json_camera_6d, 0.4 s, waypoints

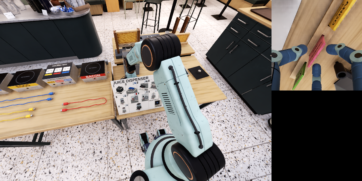R -39 -74 836, 0 51 86, -18 -85 50, 40, tips 0 -28 147, 24 14 146, -24 14 146. Base. Camera 739, 0 -51 -86
{"arm": {"position": [-0.039, -0.074, 0.836], "rotation": [-0.984, 0.153, -0.095, -0.180, -0.845, 0.503], "gripper": 0.040, "thumb": [0.000, -0.028, 0.147], "index": [0.024, 0.014, 0.146], "middle": [-0.024, 0.014, 0.146]}, "base": [0.000, 0.000, 0.000]}

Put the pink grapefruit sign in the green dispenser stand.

{"arm": {"position": [-0.039, -0.071, 0.840], "rotation": [-0.983, 0.154, -0.095, -0.181, -0.846, 0.502], "gripper": 0.038, "thumb": [0.000, -0.025, 0.147], "index": [0.022, 0.013, 0.146], "middle": [-0.022, 0.013, 0.146]}, "base": [0.000, 0.000, 0.000]}
